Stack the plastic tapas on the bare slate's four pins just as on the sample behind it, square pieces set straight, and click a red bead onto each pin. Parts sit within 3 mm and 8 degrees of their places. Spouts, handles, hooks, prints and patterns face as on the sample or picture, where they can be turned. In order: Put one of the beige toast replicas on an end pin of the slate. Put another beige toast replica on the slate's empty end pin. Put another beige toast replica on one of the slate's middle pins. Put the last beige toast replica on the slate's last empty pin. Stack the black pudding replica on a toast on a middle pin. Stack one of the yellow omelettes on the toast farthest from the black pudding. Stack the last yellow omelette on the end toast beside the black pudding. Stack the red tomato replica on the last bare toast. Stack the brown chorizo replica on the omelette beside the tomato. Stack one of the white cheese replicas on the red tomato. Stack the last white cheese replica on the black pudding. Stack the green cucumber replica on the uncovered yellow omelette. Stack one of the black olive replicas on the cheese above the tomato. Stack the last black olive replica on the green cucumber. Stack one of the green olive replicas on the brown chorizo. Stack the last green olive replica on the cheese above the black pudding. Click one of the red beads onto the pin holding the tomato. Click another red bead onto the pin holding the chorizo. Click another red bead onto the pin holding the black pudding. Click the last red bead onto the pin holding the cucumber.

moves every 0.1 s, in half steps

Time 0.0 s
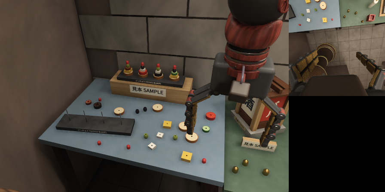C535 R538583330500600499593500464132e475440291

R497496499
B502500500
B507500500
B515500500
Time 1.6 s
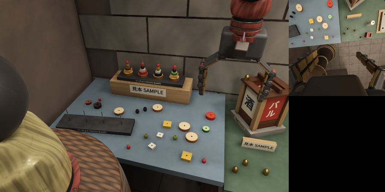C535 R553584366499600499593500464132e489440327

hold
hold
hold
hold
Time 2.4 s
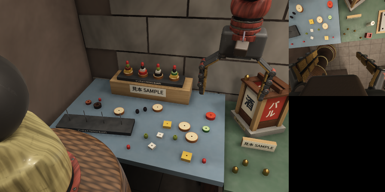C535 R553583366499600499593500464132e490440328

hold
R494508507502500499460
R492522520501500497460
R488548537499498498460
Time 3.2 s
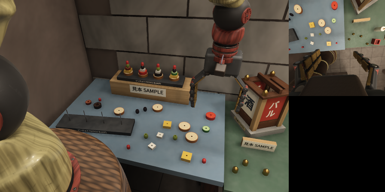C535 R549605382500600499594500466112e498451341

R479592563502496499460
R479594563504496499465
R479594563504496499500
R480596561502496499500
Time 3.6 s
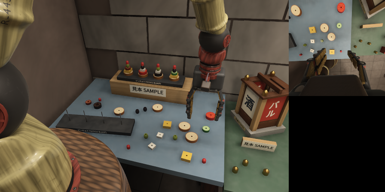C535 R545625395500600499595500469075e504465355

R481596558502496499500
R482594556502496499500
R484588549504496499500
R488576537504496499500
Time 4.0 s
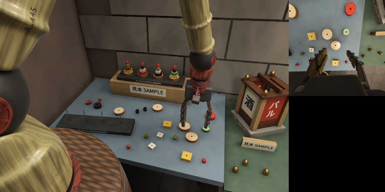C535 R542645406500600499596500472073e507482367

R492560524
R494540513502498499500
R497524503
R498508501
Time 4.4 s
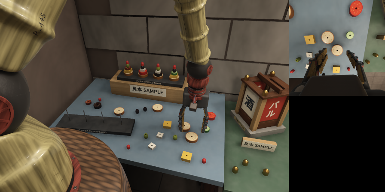C535 R541653409500600500596500473073e509491372

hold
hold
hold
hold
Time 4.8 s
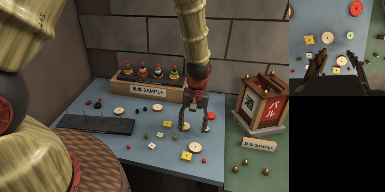C535 R541653409500600500596500473073e509491372

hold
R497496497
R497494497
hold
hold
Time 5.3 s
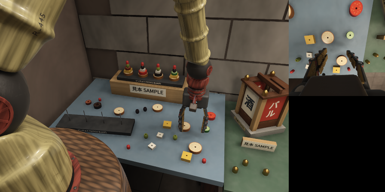C535 R541653409500600500596500473073e509491372

hold
R498496488500498500500
R499496475
R501498452
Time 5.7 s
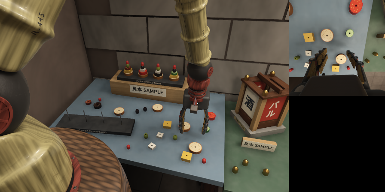C535 R541653405500600500596500474073e509490371

R502500437
R503506439
R501512451
R500514470
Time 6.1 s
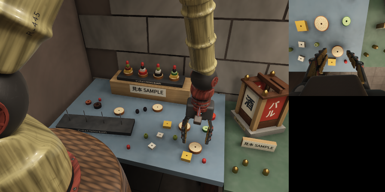C535 R542655394499600500596501474073e512489366

R499510485499500498500
R498504494
R497500497
hold
hold
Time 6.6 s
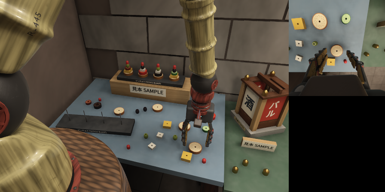C535 R542657393500600500596500474073e513490365

R497506499
R497518499
R497528499
R498528501500500500475
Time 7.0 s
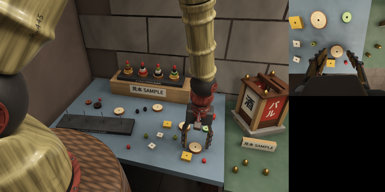C535 R542661393500600500596500474073e514494366

R497522499
R497514499
hold
R497498499
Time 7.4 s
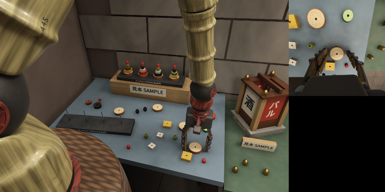C535 R542665393500600500596500474071e515497367

hold
hold
hold
hold
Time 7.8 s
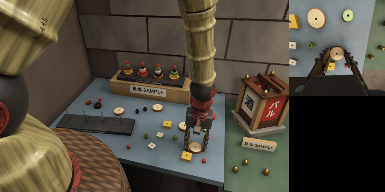C535 R542664393500600500596500474049e515497367

R497482499
R494466500
R476446509
R450436521
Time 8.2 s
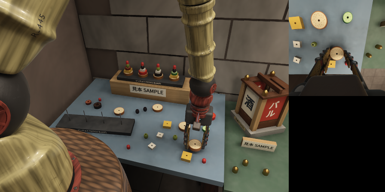C535 R541659394500600500596500474049e513492366

R423438535
R405448542
R395458546
R394462548
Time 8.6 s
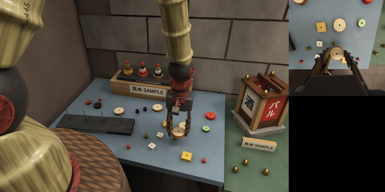C535 R523648402501600500596499474049e499481371

R394464548
R392466549
R392470549
R392472547
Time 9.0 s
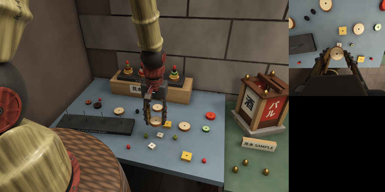C535 R501642412501600500596499474049e483475377

R392474547
R394476548
R398480547
R403484543
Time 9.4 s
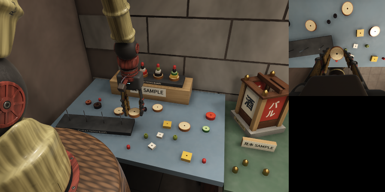C535 R479637422501600499596499474049e467472381

R418492537
R436498528
R461504517
R480506510
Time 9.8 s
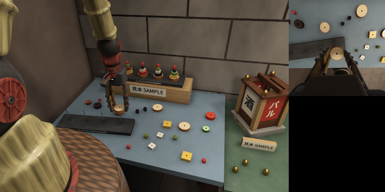C535 R465637428501600499596499474049e458473384

R494504502
hold
R501498497501500502500
hold
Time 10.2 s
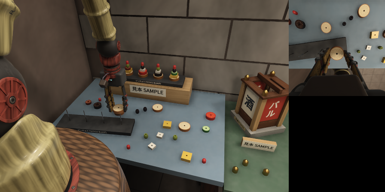C535 R465638429500600500596500474049e458474385

hold
hold
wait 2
R502496495
hold
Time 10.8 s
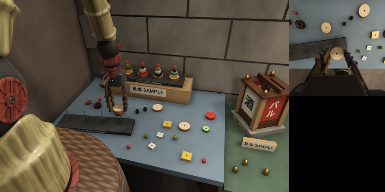C535 R465638429500600500596500474049e458474385

R503496497
hold
hold
R502500495
R502504495
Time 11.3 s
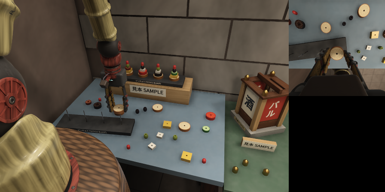C535 R465639429500600500596500474049e458474385

R502506493
R502504495
R502508495
R503514497
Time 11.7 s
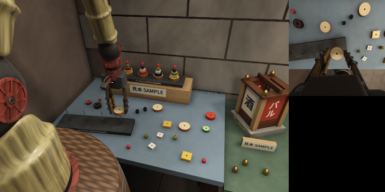C535 R465641428500600500596500474049e458475385

R501526497
R502536499
R501548497
R501552497
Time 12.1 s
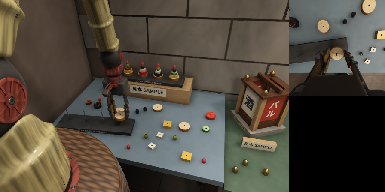C535 R465650428500600499596500474049e459482389

R500550496
R501542497
R501528497
R501516497502500499516
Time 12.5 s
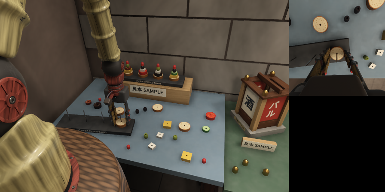C535 R465658428500600499596500474049e460490393

R499506498
hold
hold
hold
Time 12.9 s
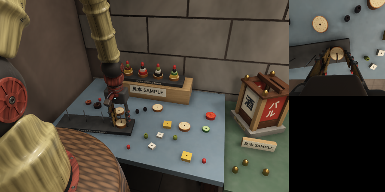C535 R465659428500600500596500474054e460491393

hold
hold
hold
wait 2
R501486497
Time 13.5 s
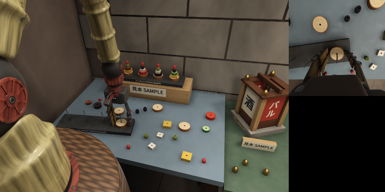C535 R465659428500600500596500474065e460491393

R501470497
R501444497
R501424497
R500406504
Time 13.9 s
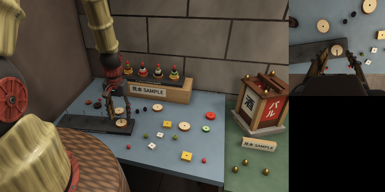C535 R465647428500600500596500474065e459483389

R497408516500500500506
R490440548
R483482581
R480522595
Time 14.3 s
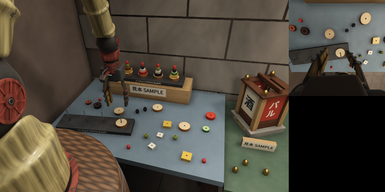C535 R463638440501600500596499474066e456476387

R483542592
R486554571
R490556553
R494552530503500501500
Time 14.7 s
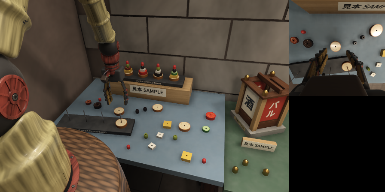C535 R460650455501600499596499474071e454490397

R497546516
R500532504
R499520498
R500506500
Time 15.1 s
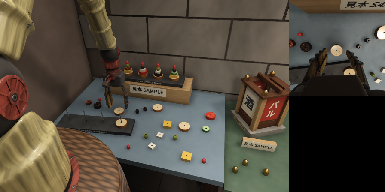C535 R459656457500600500596500474071e454498400

hold
hold
hold
R501508497
R501518497
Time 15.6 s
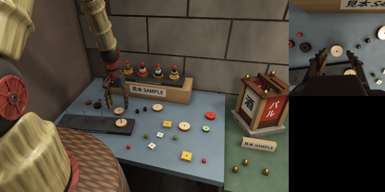C535 R459658457500600500596500474071e454499400

R500528496
R502526499500500500477
R501524497
R501514497
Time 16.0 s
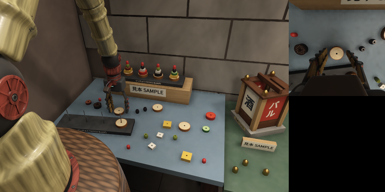C535 R459664457500600500596500474071e454504402

hold
hold
R499496498
hold
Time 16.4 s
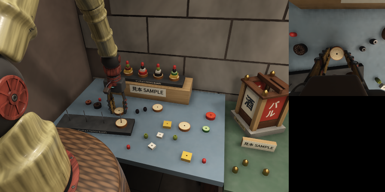C535 R459664457500600500596500474052e454505402

R501498497
hold
R501498497500500500495
hold
hold
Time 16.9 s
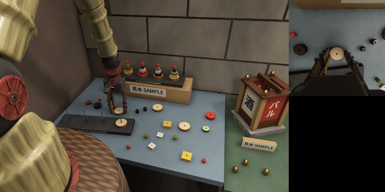C535 R459664457500600500596500474051e454505402

R501486497
R499470496
R492442496
R479424491
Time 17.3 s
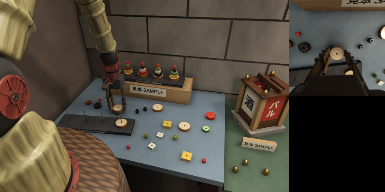C535 R458657456500600500596500474051e454500401

R456418485
R431426475
R414438470
R406448471
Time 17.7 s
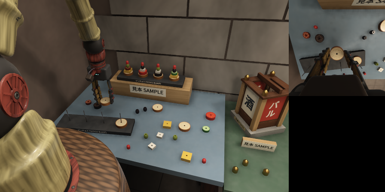C535 R443643452501600500596499473051e445486395

R403460470
R401466469
R399472465
R399476465
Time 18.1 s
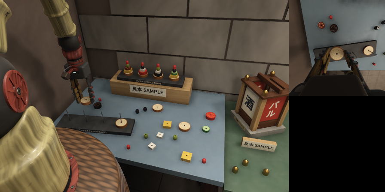C535 R423637445501600500596499474051e432479390

R405484467
R412490471
R430498477
R446504482
